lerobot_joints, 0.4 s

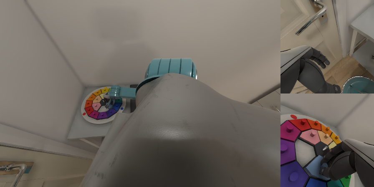R joints -8 33 -3 106 9 -61 39, 397 -385 52, 0 0 -100, 93 -38 0, 4, tips 15 37 124, 24 58 126, 6 55 125. L joints 13 18 -31 131 20 -113 63, 312 109 172, -37 -30 -88, -87 -22 44, 60, tips 15 -9 124, 21 -84 125, 4 -84 125. Torso joints 422. Base. Head -73 52. Camera 57 -72 672, 18 -59 -78, -96 -29 0
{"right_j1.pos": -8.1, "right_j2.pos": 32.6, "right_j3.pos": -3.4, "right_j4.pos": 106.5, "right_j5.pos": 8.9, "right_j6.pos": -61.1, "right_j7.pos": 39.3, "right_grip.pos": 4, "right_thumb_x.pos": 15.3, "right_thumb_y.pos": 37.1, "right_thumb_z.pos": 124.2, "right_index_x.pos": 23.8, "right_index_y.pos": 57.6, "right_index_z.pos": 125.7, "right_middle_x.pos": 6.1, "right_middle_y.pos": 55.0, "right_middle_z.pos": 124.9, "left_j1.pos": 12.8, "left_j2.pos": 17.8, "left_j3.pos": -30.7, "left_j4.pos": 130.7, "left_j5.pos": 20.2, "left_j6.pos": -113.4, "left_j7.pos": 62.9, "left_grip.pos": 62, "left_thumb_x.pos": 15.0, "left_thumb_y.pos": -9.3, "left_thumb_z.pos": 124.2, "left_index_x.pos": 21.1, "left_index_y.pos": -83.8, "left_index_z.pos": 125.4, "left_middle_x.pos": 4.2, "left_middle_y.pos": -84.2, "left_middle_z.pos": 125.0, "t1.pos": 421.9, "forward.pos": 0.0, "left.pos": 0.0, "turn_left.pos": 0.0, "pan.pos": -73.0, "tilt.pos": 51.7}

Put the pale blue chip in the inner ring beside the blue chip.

{"right_j1.pos": -7.9, "right_j2.pos": 32.0, "right_j3.pos": -3.7, "right_j4.pos": 104.8, "right_j5.pos": 8.4, "right_j6.pos": -59.5, "right_j7.pos": 39.2, "right_grip.pos": 0, "right_thumb_x.pos": 15.1, "right_thumb_y.pos": 46.3, "right_thumb_z.pos": 121.4, "right_index_x.pos": 22.2, "right_index_y.pos": 50.8, "right_index_z.pos": 123.5, "right_middle_x.pos": 5.7, "right_middle_y.pos": 52.4, "right_middle_z.pos": 123.3, "left_j1.pos": 12.8, "left_j2.pos": 17.8, "left_j3.pos": -30.8, "left_j4.pos": 130.7, "left_j5.pos": 20.2, "left_j6.pos": -113.4, "left_j7.pos": 62.9, "left_grip.pos": 63, "left_thumb_x.pos": 14.9, "left_thumb_y.pos": -9.1, "left_thumb_z.pos": 124.0, "left_index_x.pos": 21.1, "left_index_y.pos": -84.1, "left_index_z.pos": 125.4, "left_middle_x.pos": 4.2, "left_middle_y.pos": -84.1, "left_middle_z.pos": 124.9, "t1.pos": 421.9, "forward.pos": 0.0, "left.pos": 0.0, "turn_left.pos": 0.0, "pan.pos": -73.0, "tilt.pos": 51.7}
